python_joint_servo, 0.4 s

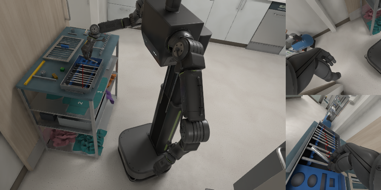R joints -24 49 14 88 89 -54 -67, 360 -448 932, 4 2 -100, 77 64 5, 7, tips 13 29 105, 20 48 106, 5 49 105, -8 35 51, -18 34 46. L joints 21 56 -119 77 -48 -35 149, 141 380 716, -26 0 -97, -97 0 26, 30, tips 13 -18 105, 18 -61 105, 3 -60 105, -10 -61 102, -23 -62 92. Torso joints 922. Base. Camera 534 745 1807, -34 -61 -72, -92 37 11
right.servo_j([-0.416, 0.858, 0.247, 1.538, 1.562, -0.945, -1.169])
right.gripper.move(0.007)
right.move_thumb(0.013, 0.029, 0.105)
right.move_index(0.020, 0.048, 0.106)
right.move_middle(0.005, 0.049, 0.105)
right.move_ring(-0.008, 0.035, 0.051)
right.move_little(-0.018, 0.034, 0.046)
left.servo_j([0.362, 0.975, -2.071, 1.338, -0.833, -0.603, 2.609])
left.gripper.move(0.030)
left.move_thumb(0.013, -0.018, 0.105)
left.move_index(0.018, -0.061, 0.105)
left.move_middle(0.003, -0.060, 0.105)
left.move_ring(-0.010, -0.061, 0.102)
left.move_little(-0.023, -0.062, 0.092)
torso.move(0.922)
base.move(0.000, 0.000, 0.000)

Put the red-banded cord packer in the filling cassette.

right.servo_j([-0.154, 0.836, 0.024, 1.327, 1.617, -1.138, -1.527])
right.gripper.move(0.000)
right.move_thumb(0.013, 0.035, 0.103)
right.move_index(0.019, 0.045, 0.105)
right.move_middle(0.005, 0.047, 0.105)
left.servo_j([0.361, 0.975, -2.071, 1.338, -0.833, -0.604, 2.609])
left.move_thumb(0.013, -0.018, 0.104)
left.move_index(0.018, -0.060, 0.105)
